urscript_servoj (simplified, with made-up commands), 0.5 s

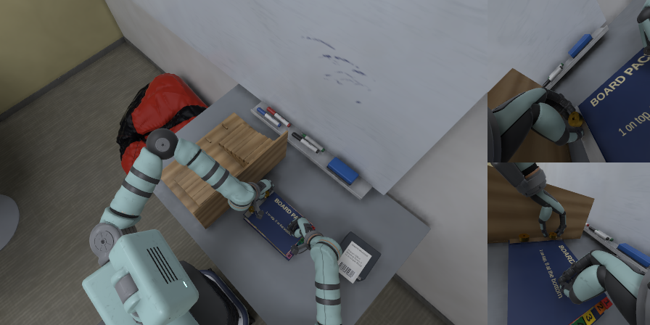R joints 58 44 -30 97 103 -79 37, 550 -75 814, -31 38 -87, 77 64 1, 0, tips 13 34 101, 19 41 105, 3 36 100. L joints 125 47 -115 109 -141 70 -89, 579 81 827, 5 0 -100, -99 -11 -5, 25, tips 14 -20 104, 21 -59 105, 5 -56 105. Torso joints 132. Base. Camera 307 -203 1872, 26 37 -89, 72 -69 -8
right: servoj([1.0094, 0.7730, -0.5273, 1.6999, 1.8058, -1.3774, 0.6445])
right: rq_move(255)
right: set_thumb([0.013, 0.034, 0.101])
right: set_index([0.019, 0.041, 0.105])
right: set_middle([0.003, 0.036, 0.100])
left: servoj([2.1792, 0.8125, -2.0081, 1.9032, -2.4648, 1.2139, -1.5529])
left: rq_move(175)
left: set_thumb([0.014, -0.020, 0.104])
left: set_index([0.021, -0.059, 0.105])
left: set_middle([0.005, -0.056, 0.105])
set_torso([0.132])
set_base([0.000, 0.000, 0.0000])

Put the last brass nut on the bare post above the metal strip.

right: servoj([0.9944, 0.7699, -0.5280, 1.6973, 1.7995, -1.3722, 0.6340])
right: rq_move(253)
right: set_thumb([0.013, 0.035, 0.101])
right: set_index([0.018, 0.040, 0.104])
right: set_middle([0.002, 0.043, 0.106])
left: servoj([2.1782, 0.7990, -2.0030, 1.8811, -2.4523, 1.2111, -1.5634])
left: rq_move(174)
left: set_index([0.021, -0.059, 0.106])
left: set_middle([0.005, -0.058, 0.105])
set_base([0.000, 0.000, -0.0001])
